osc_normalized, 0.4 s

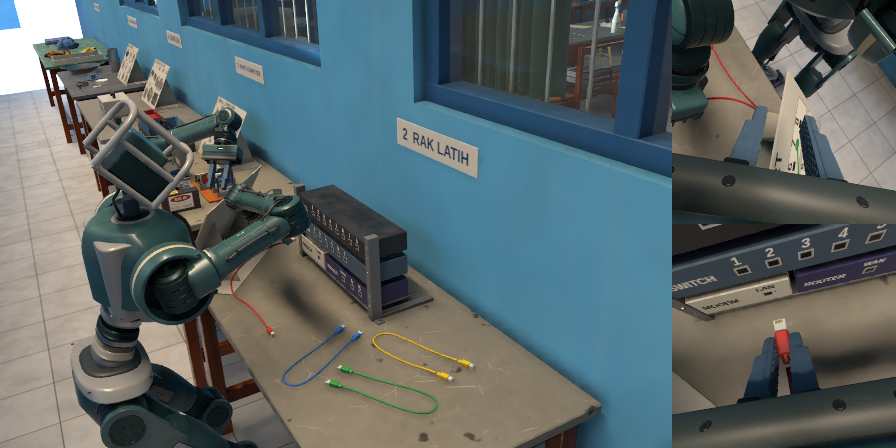R 458 103 939, 61 -2 -79, -4 -100 0, 12. L 320 246 1100, -46 -45 -76, -70 71 1, 34. Base. Camera -209 -1471 1742, 43 81 -41, 87 -50 -7

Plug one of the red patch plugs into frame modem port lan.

[0.204, 0.129, -0.479, 0.011, 0.048, -0.023, 1.00, 0.000, 0.000, 0.000, 0.000, 0.000, 0.000, 0.39, 0.000, 0.000, 0.000]
